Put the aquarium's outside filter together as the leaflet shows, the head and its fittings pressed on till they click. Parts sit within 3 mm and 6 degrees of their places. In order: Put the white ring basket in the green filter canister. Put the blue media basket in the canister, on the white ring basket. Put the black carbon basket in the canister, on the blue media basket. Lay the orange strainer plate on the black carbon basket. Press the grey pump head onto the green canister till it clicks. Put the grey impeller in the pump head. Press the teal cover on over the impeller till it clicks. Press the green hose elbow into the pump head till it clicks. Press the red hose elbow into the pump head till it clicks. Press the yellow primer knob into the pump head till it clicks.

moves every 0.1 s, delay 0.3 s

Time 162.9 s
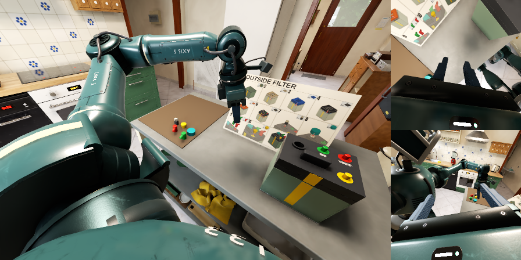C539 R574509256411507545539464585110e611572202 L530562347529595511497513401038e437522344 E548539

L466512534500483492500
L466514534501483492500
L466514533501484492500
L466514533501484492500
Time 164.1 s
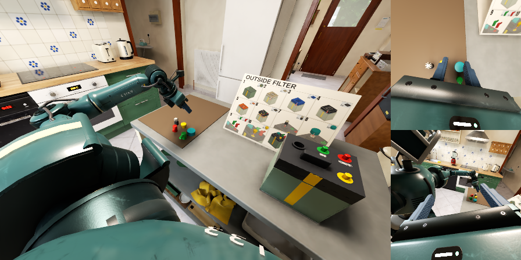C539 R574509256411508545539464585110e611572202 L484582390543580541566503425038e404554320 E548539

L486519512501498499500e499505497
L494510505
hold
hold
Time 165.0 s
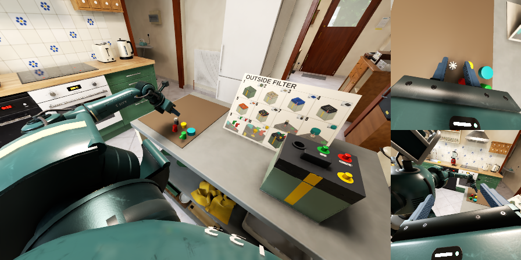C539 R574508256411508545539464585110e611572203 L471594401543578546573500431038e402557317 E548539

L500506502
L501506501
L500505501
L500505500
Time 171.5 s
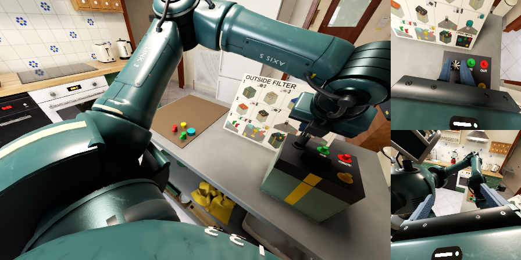C539 R574509256411508545539464585110e611572202 L577556320542578546574500433022e491498333 E548539

L501503501e501498497
L501505501500499500500e502499498
L501505500
L500506500
L500506500
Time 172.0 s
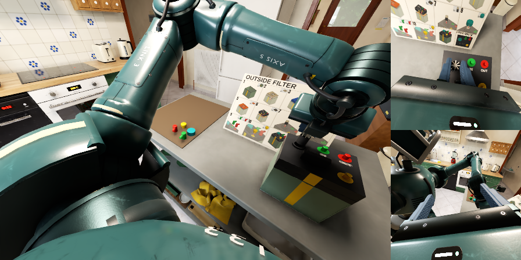C539 R574509256411508545539464585110e611572203 L577557320541578547575500434022e492498333 E548539

L500506500
L500506500
L500506500
L500505500
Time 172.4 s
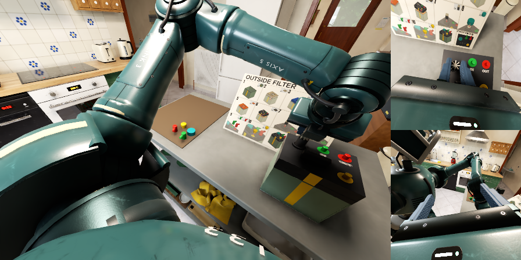C539 R574509256411508545539464585110e611572202 L577559320541578547575500434022e493499333 E548539

L500505500
L500506500
L500506500
L500506500
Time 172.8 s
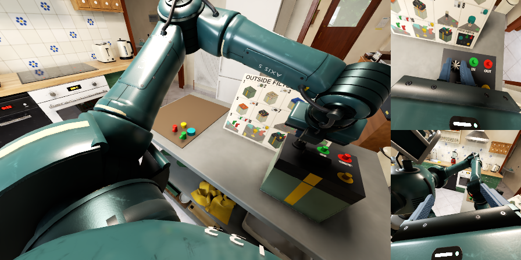C539 R574509256411508545539464585110e611572202 L577561320541578547575500434022e493500333 E548539

L500506500
L500506500
L500505500
L500505500
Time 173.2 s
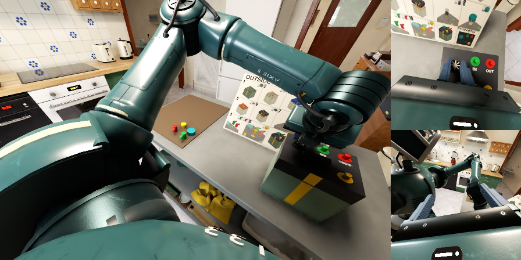C539 R574509256411508545539464585110e611572202 L577564320541578547575500434022e494501334 E548539

L500506500
L500500500
hold
hold
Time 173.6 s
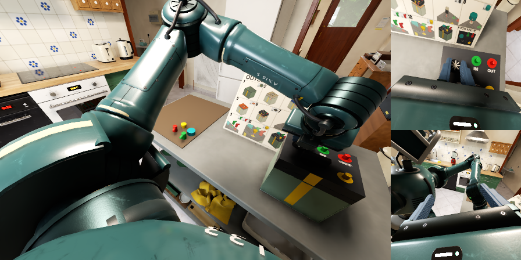C539 R574509256411508545539464585110e611572203 L577565320542578547575500434022e495502334 E548539

hold
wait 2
L500500500500500500512
hold
hold
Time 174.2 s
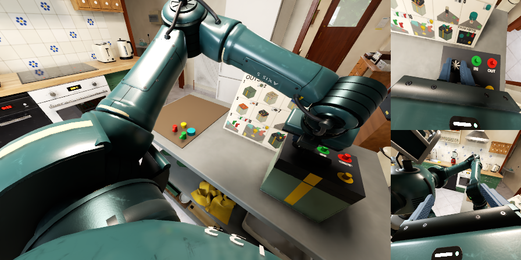C539 R574509256411508545539464585110e611572203 L577565320541578547575500434022e494502334 E548539

hold
L500498500
L500490501
L497484503
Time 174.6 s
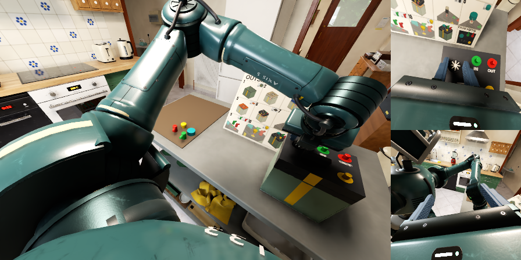C539 R574509256411508545539464585110e611572202 L577565320541578547575500434034e494502334 E548539

L487486510
L477492518
L467500525
L462507529e454509517
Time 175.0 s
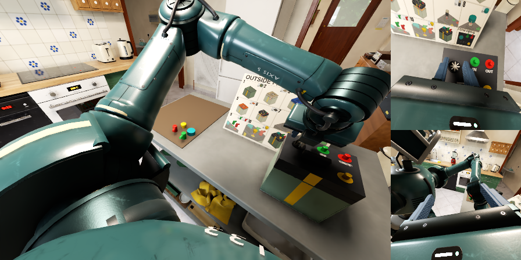C539 R574509256411507545539464585110e611572203 L576561321541578547575500434034e490500335 E548539

L459512531e450513516
L459514531500501501525e449517514
L460516530e449522512
L461517530e448525508
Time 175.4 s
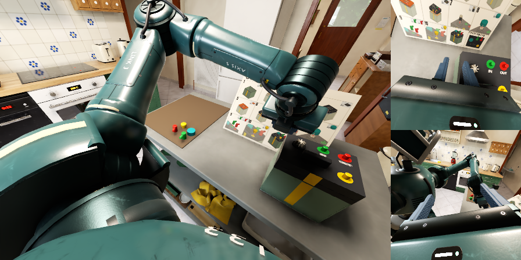C539 R574508256411508545540464585110e611572202 L561562332541578547575500434034e471504342 E548539

L461517530500500500500e447529504
L461517530e448530499
L461518530500501500500e448537495
L462518530e450541490
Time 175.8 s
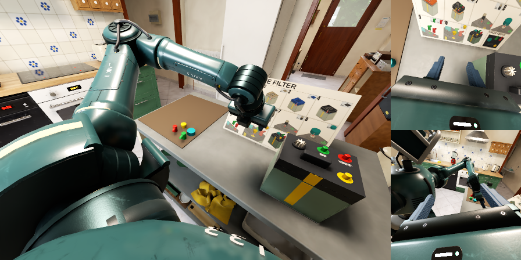C539 R574508256411508545540464585110e611572202 L544569345541579546574500433059e449515345 E548539

L461519530
L462520530
L462521530500500500500
L462522530
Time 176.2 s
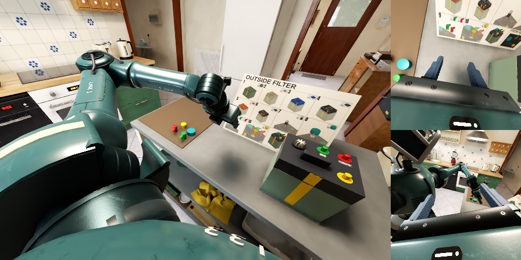C539 R574508256411508545540464585110e611572203 L527576358542579545573500432059e427531341 E548539

L462522530
L464523529
L465526527500501500500
L469527524
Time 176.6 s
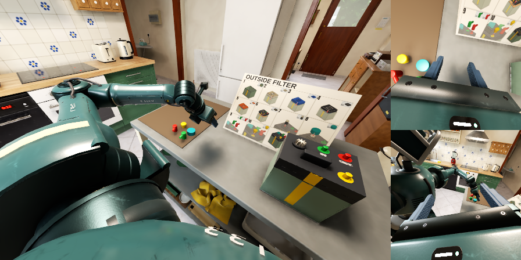C539 R574508256411508545539464585110e611572203 L510586370542579545573500432059e412545331 E548539

L477524517
L487519510e497497496
L495510504
hold
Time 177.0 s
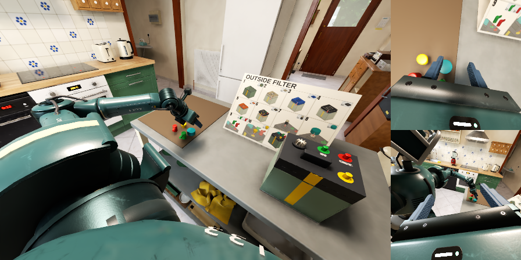C539 R574508256411508545539464585110e611572203 L497596380543579544573499431059e406550324 E548539

hold
L500500500
hold
hold
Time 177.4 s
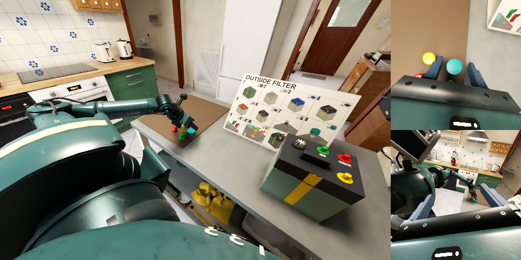C539 R574509256411508545539464585110e611572202 L493601383542579544573500431059e405550323 E548539

L501503500
L501505500
L501506500
L500506500
L500506500
L501505500
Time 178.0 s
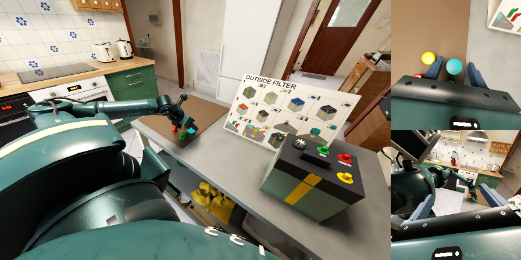C539 R574509256411508545539464585110e611572202 L493603383542579544573500431059e405549323 E548539

L501505500e503494504
L500506500
L500506500
L500505500
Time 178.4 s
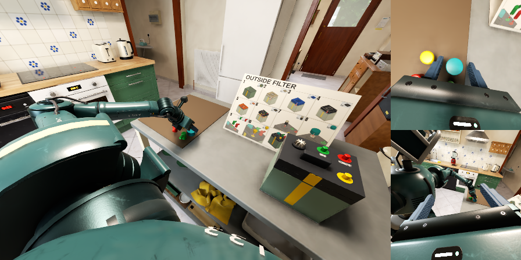C539 R574509256411508545539464585110e611572202 L494605383542579544573500431059e406548324 E548539

L500506500
L500506500
L500505500
hold
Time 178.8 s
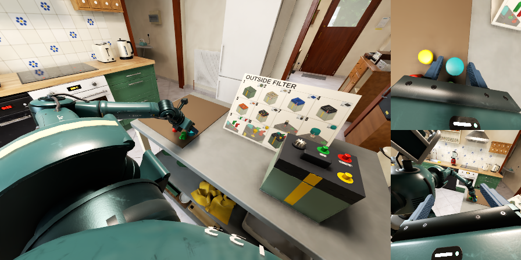C539 R574509256411508545539464585110e611572202 L494607383542579545573500431059e406547325 E548539

hold
L500500500500500500460
L500500500500500500460
L500500500500500500460
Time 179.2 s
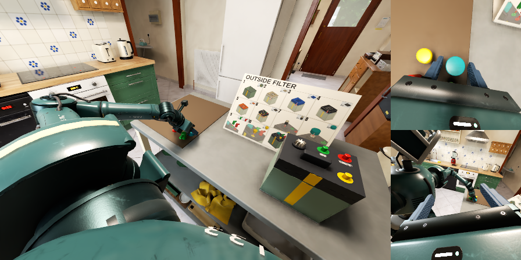C539 R574509256411508545539464585110e611572202 L494609383542579544573500431059e406547325 E548539

L500500500500500500460
L500500500500500500490
L500500500500500500490
L500500500500500500490
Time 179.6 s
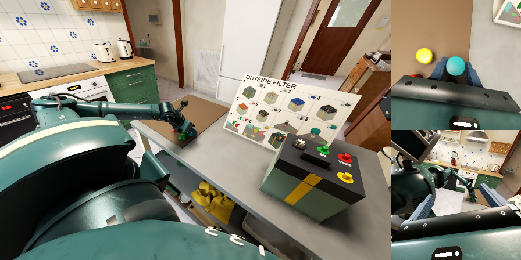C539 R574509256411508545539464585110e611572202 L494609383542579544573500431043e406547325 E548539

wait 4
L501490499
L503479498
L512470490
L522466483
L531466477
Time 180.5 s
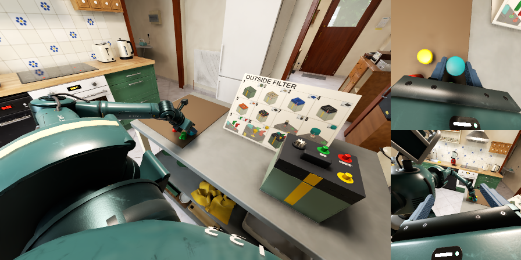C539 R574509256411508545539464585110e611572202 L494606383542579545573500431043e406547325 E548539

L535468473
L536471472500500501500
L536472472
L537473471
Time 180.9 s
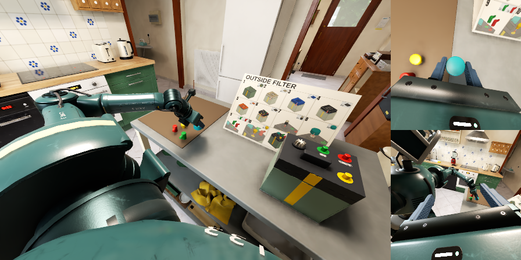C539 R574509256411508545539464585110e611572202 L506590374542579545573500431043e411544330 E548539

L538474471
L538474471500499500500e542473522
L538475470
L538475470
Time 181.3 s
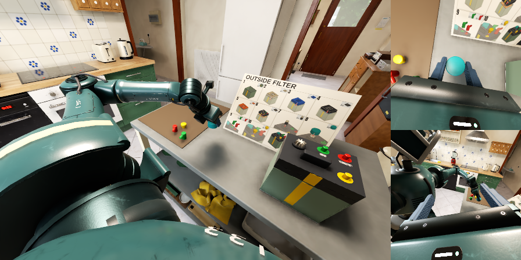C539 R574509256411508545539464585110e611572202 L522578361542579545573501432043e425536341 E548539

L539477470
L540478471
L540478470e552472501
L540479470e552472496
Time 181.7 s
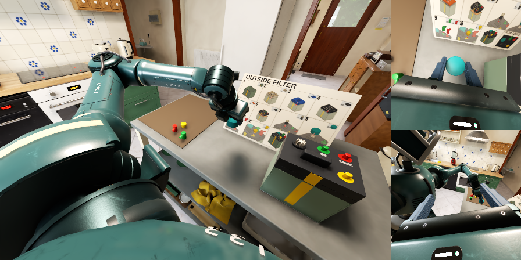C539 R574508256411508545539464585110e611572203 L539567349541579545574501432043e446524347 E548539

L540481469e552476492
L541484469500500500500e552480489
L541487469e552483485
L540495469e550489483
